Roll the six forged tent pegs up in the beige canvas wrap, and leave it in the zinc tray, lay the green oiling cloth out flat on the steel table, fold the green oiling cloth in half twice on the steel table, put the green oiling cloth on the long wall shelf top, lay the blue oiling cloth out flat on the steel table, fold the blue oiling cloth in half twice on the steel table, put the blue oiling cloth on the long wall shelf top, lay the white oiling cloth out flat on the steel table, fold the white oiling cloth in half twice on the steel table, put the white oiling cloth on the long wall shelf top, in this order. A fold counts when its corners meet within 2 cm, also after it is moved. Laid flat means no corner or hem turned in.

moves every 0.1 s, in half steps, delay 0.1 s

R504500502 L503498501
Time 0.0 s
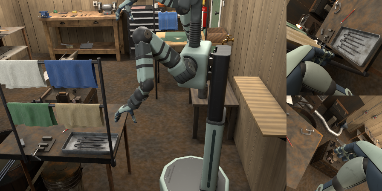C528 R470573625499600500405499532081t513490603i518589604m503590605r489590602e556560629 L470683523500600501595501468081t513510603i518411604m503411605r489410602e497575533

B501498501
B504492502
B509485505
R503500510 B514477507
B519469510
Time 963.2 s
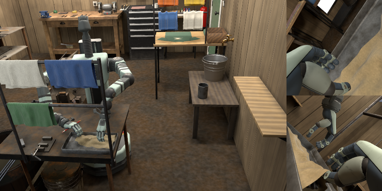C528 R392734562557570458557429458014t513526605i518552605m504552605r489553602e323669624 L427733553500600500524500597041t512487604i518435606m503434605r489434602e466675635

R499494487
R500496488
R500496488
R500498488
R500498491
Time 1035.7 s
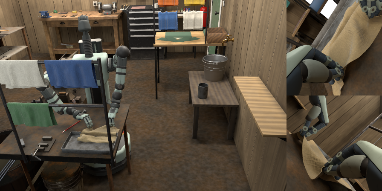C528 R402739593554571455554429454000t513536606i518543606m502541606r489538602e322673624 L435740595496599489527512596000t515460604i518454606m505464604r490462602e460631648

Rt503531484
hold
hold
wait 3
R499496503 L500496500
R497494502504500500500 L500494500
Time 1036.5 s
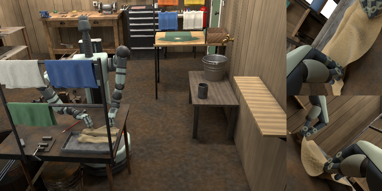C528 R402739593554571455554430454000t514538605i519543606m505541607r489538602e322673624 L435740595496599489527511596000t515460604i518454606m505464604r490462602e460631648

R496490500509502500500 L499488498
R492484498513504499500 L498484497501502497500
R491482496516504500500 L499480494
R490480494519502501500 L498478492502500499500
R489480493521502500500 L499478489
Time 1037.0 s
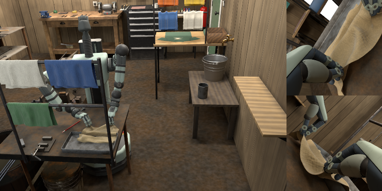C528 R400736593553576463553436444000t514538605i519543606m505541607r489538602e320664625 L435736593497599490528510595000t515460604i518454606m505464604r490462602e459628649

R488480491521504500500e484456512 L498476488502500499500
R489480488524508498500 L497476486502502499500
R488480486528510496500 L496478484502502499500
R488480484528510496500 L496478481502502499500
R488482484529510498500 L497478479502504499500
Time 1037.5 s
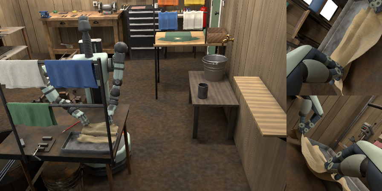C528 R397731589553581477547449428000t514539605i519544606m505541607r489538602e317653628 L434730589498600492529508595000t515460604i518454606m505464604r490462602e457625652

R487484482526510497500 L497480479
R488486484523510496500 L496482481500502500500
R491490489517508497500 L498486488500502500500
R495492496509504500500 L499492494
R499496498504502500500
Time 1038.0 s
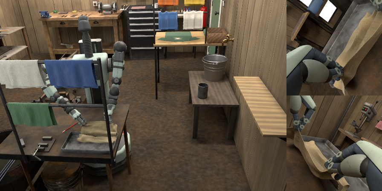C528 R394728586554583488540462417000t514539605i519544606m505541607r489538602e316647631 L433727584498600493532508595000t515460604i518454606m505464604r490462602e456624652

L500498500
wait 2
R499498503
L499498503
R499494498502502499500 L499494498502502499500
R497490495506504499500 L499488494502504499500
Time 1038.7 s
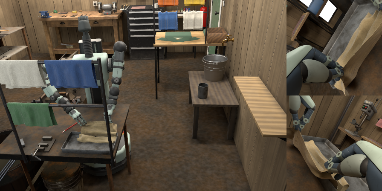C528 R394728586554583489540463416000t514539605i519544606m505541607r489538602e316646631 L433726584498600493532507595000t515460604i518454606m505464604r490462602e456625652

R494484490510506497500 L498480488500506500500
R492478486511508496500 L498474480502508499500
R491478480516510496500 L498472476502512499500
R491482475519512496500 L495474471502514499500
R491486473519512496500 L496482468503512498500
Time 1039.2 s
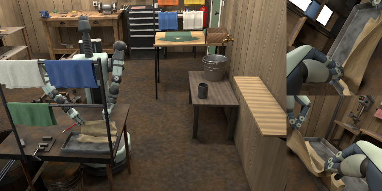C528 R392723581557582495531473409000t514539605i519544606m505541607r489538602e315642633 L432720578498600495540505591000t514460604i518454606m505464604r490462602e456624652

R491492473518512495500 L495490466503512498500
R489496469513514495500 L494496465503516498500
R490500466510514494500 L493500463503518498500
R492502465509514495500 L493502460502518499500
R492504465509514495500 L493504460502518499500
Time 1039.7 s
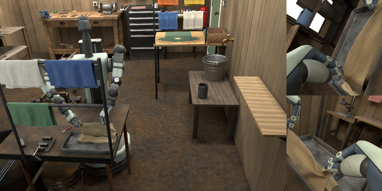C528 R390723572561579498519484403000t514539605i519544606m505541607r489538602e316643632 L431719567500600498553501585000t514460604i518454607m505464604r490462602e455631646

R491506468506512494500 L495506464500516500500
R492510470504510495500 L496510468498514501500
R493516472501508497500 L495516471496510505500
R495520475500508496500 L495522475494508506500
R495522480 L497526479493506504500
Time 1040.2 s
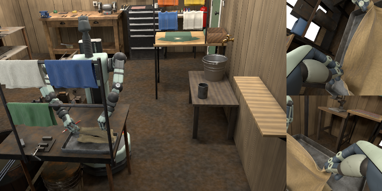C528 R388726564564577496510486401000t514539605i519544606m505541607r489538602e317647630 L429722559498600497562503578000t515459604i518454607m505464604r490462602e455640641

R497518486499506498500 L498522485495504503500
R497514490 L498516492497504502500
R500508496 L499508498
hold
L499500503
